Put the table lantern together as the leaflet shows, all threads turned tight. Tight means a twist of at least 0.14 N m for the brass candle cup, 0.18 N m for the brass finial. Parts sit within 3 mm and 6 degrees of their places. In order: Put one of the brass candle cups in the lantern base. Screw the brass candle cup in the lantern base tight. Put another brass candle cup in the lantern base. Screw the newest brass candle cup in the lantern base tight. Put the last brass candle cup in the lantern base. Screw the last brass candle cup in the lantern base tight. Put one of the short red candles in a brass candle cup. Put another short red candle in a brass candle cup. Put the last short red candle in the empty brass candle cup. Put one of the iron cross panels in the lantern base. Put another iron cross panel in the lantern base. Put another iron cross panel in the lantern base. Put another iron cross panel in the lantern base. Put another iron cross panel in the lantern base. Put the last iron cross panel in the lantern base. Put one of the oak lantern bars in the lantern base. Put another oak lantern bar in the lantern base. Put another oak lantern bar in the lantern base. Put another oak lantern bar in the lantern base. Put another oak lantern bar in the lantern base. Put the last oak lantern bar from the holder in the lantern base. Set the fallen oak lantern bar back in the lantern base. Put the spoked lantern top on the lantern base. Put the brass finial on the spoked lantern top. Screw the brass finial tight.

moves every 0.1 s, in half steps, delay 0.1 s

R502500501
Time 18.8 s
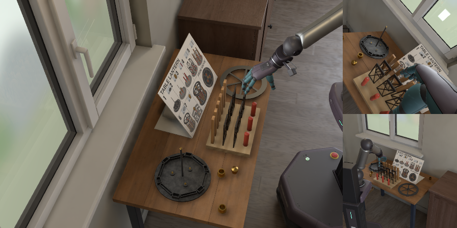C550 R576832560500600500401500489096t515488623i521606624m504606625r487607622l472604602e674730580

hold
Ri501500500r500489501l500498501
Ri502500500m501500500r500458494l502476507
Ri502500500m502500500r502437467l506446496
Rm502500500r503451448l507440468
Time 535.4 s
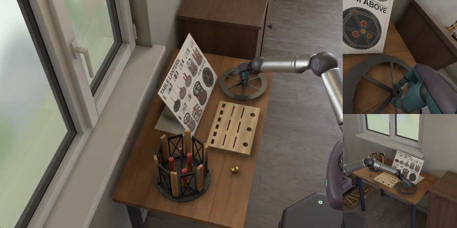C550 R572897636500600500466500594013t514525625i516561627m506545563r490542556l478541551e635797557

hold
R501496498
R501500498501500503500
R501506496
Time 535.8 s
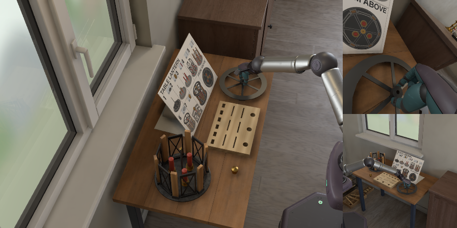C550 R572897636500600500466500594013t516525625i516561627m506545563r490543556l478541551e635797557

R503508497503500503500
R501506496
R501502496
R501498498
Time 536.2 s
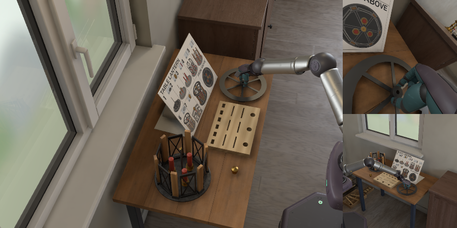C550 R572900636498600502466498594013t516525625i516561627m506545563r490543556l478541551e634798556

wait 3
R501498496t503528490i504471488
Rt501510498i501490497
Rt500499500i499501500
Rt500497500i499503500
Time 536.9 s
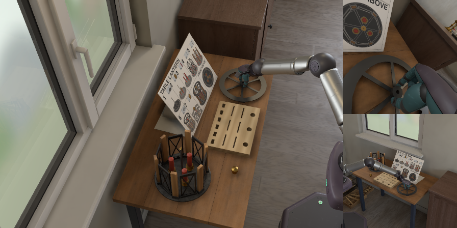C550 R572900636498600502466498594014t516525625i516563628m506545563r490543556l478541551e633798556

Rt500495499i499504499
Rt500487499i499517497m500499505r500498504l500500503
Rt500483499i500523497m500499504l500499503
Rt500491499i500515498m500499507r500498507l501498506
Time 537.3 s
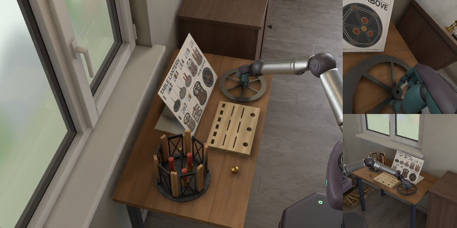C550 R572900636498600502466498594029t515515625i515574626m506544565r490542558l478541553e633798556

Rt500499500i500504500m500499507
R501498498m500500506r500500504l500500503
Rr500500502l500500502
Ri500499500r500500502l500500502
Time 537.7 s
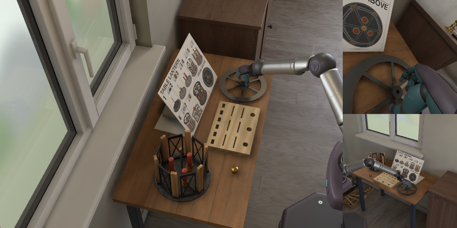C550 R572900636498600502466498594038t515510625i515583625m506544573r490540564l478540558e633798557

Rm500500501r500500502
hold
Rt500501500
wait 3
R501502498
R501506496500498500500
R501510496499496497500
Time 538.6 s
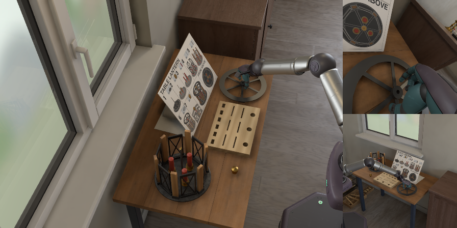C550 R572901636498600502466498594037t515511625i515583625m506544574r490540566l478539559e633798557

R501510496497496497500
R501508498
R501506498498498499500
hold
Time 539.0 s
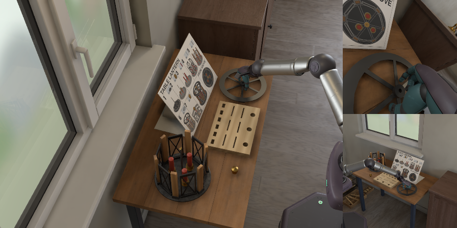C550 R572903636500600500464500593037t515511625i515583625m506544574r490540566l478539559e634800557

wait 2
Rt500504500i500495500
hold
Ri500495500
Rt500504500i500495500
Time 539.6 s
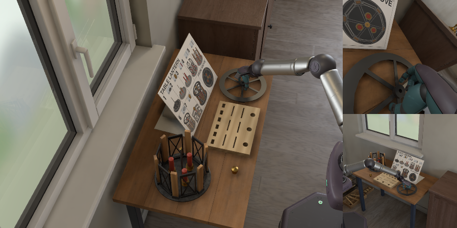C550 R572903636500600500463500593034t515513625i515580625m506544574r490540566l478539559e634801558

Rt500504500i500495500
Rt500504500i500495500
Rt500504500i500495500
Rt500505500i500495500
Rt500505500i500495500
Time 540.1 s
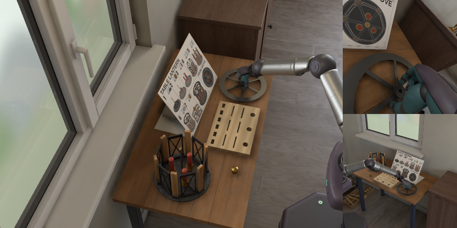C550 R571903636500600500463500593027t515517625i515574625m506544574r490540566l478539559e634801558

Rt500505500i500494500
Rt500506500i500494500
Rt500506500i500494500
Rt500502500i501493500
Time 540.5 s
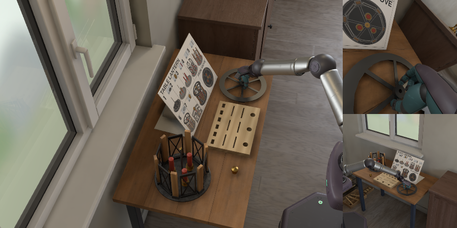C550 R571902636500600500463500593021t515521625i515569626m506544574r490540566l478539559e634801558

Rt500501499i501493499
Ri501492499
Ri501492499
hold
Ri501492499
Ri501491499
hold
Ri501490499
Ri501489499
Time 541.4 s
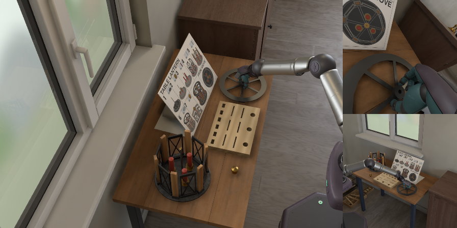C550 R571902636499600501463499593019t515520624i515564627m506544574r490540566l478539559e634800558

Rt500502500i502488498
Rt500505500i502488497
Rt501515497i503480493m500500498r500500498l501500498
Rt502524494i505473489m500500497r500500497
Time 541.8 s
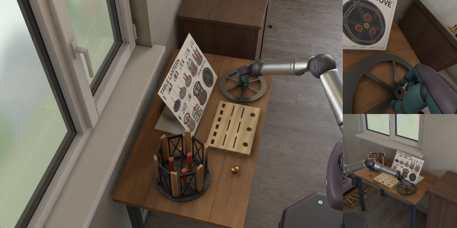C550 R571902636499600501463499593019t515519625i515562627m506544574r490540566l478539559e634800558

Rt502526493i505471488m500500497l501500497
Rt502526493m500500497r500500497
Rm500500497r500500497l500500498
Rm500500497r500500497l500500498
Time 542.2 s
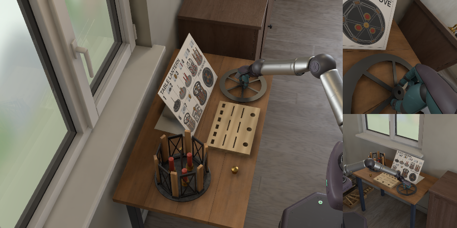C550 R572902636500600501463499593016t516521624i516560627m506544570r490540562l479539556e634800558

hold
Rm500500497r500500497l500501498
hold
Rm500500497r500501497l500501498
hold
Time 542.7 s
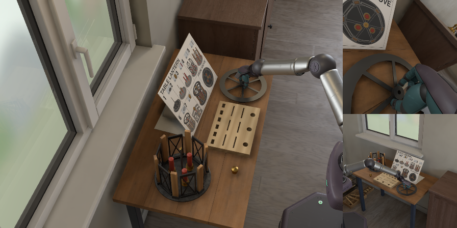C550 R572902636500600501464499593016t516521624i517560627m507544566r491540558l479541553e634800558

Rm500501497l500501498
Rr499501499
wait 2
Rr500502499
R500502494
R500500494
R500498494
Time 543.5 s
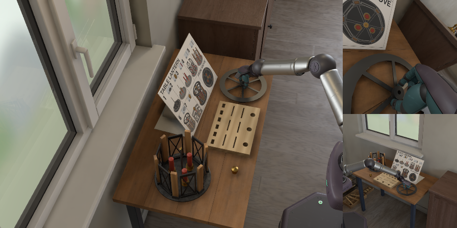C550 R572902636500600501463499593016t516521624i517560627m507545563r490543556l478542551e634800558

R500496494
R500492494
R500488496
R500484496
R501480498
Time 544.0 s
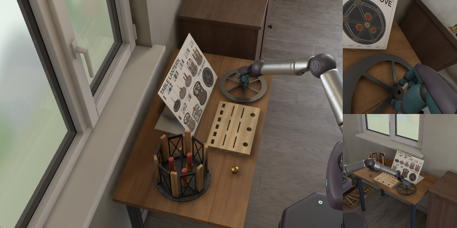C550 R572902636500600500463500593016t515521624i517560627m507545563r490543556l478542551e634800558

R500478500
R502480501
R501484498
R501482498t504525494
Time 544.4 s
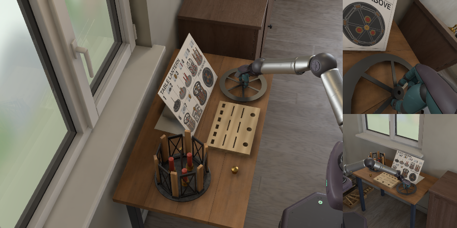C550 R572900636500600500463500593016t515521624i517559627m507545563r490543556l478542551e635799557

hold
hold
hold
hold
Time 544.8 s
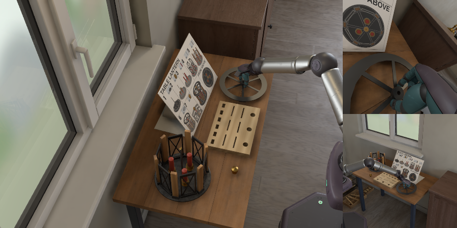C550 R571899636500600500463500593017t516520625i517559627m507545563r490543556l478542551e635798557

R501492498
R501488498
R501482498
R501472496
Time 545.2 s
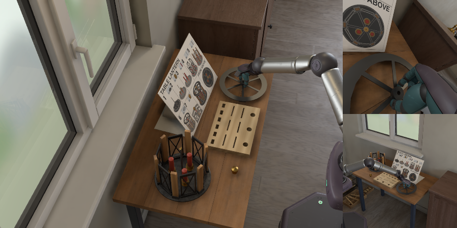C550 R571899636500600500463500593017t516520625i517559627m507545563r490543556l478542551e635798557

R498460493
R496444488
R490426477e510458485
R481412465500502500500e507446475
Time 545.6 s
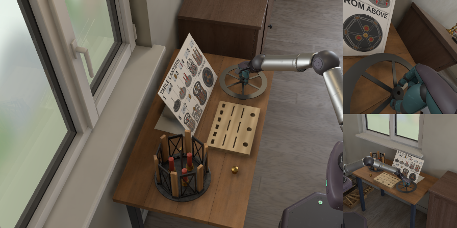C550 R571893635500600500463500593017t516520625i517559627m507545563r490543556l478542551e636795556

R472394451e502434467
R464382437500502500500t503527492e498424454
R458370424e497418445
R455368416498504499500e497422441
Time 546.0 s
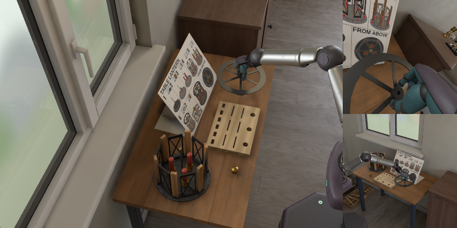C550 R566875626500600500464500593017t516520625i517559627m507545563r490543556l478542551e637783550

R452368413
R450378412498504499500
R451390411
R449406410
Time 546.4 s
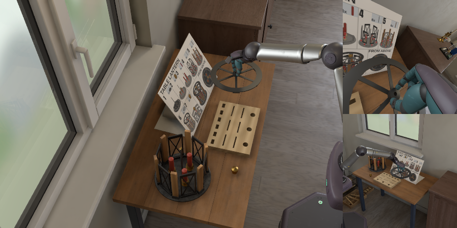C550 R557853612500600500466500594000t518533622i519545622m507545563r490543556l478542551e636770539

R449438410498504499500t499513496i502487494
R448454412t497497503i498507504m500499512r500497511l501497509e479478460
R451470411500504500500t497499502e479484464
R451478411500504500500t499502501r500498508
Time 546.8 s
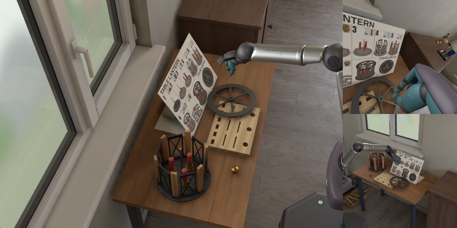C550 R548842596500600500468500595000t516533623i517547624m507543569r490541561l479539556e633763529

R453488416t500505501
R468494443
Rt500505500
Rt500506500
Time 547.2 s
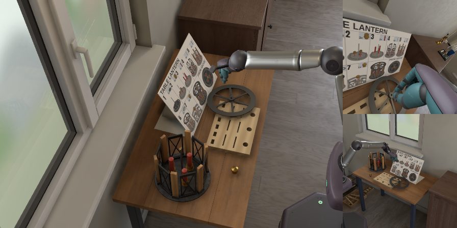C550 R540840583500600500470500595000t515537625i517551625m507544574r490540566l479539560e629761524

Ri500499500
R502500501500498500500t500501499
R505504504500492500500t500491500i499509501
R511516515501480503500t500482500i498523501
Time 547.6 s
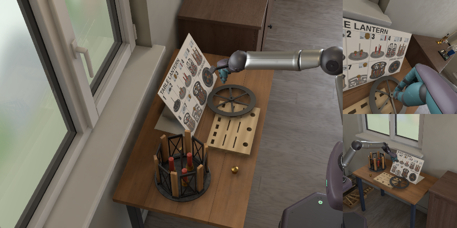C550 R540840583500600500469500595000t515538625i517551626m507544574r490540566l479539560e629761524

R522544532498456506500t500474500i499527501
R531572548497434507500i500522498
R539598562495418509500i500512498e589568620
R541610567496410511500e610616651
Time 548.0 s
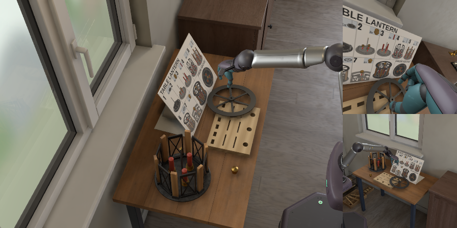C550 R544849589498600498444500583033t515513625i515579626m507544575r490540566l479539560e634762530

R541610571493410512500e621664661
R541606571493412512500e609702646
R539606566493418512500e578716615
R534612558492426510500e539706577
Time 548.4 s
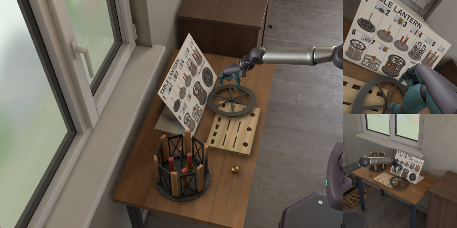C550 R550868601496600492409499542037t515511625i515582625m507544575r490540566l479539560e653787555

R526612540495448507500e506662545
R516602521497468503500
R509572505499486502500
R503542499
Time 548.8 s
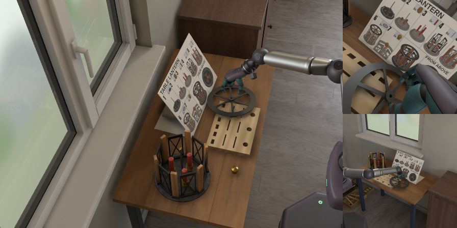C550 R554887607495599487401497514037t515511625i515582625m507544575r490540566l479539560e657817566

R501518498
hold
hold
hold
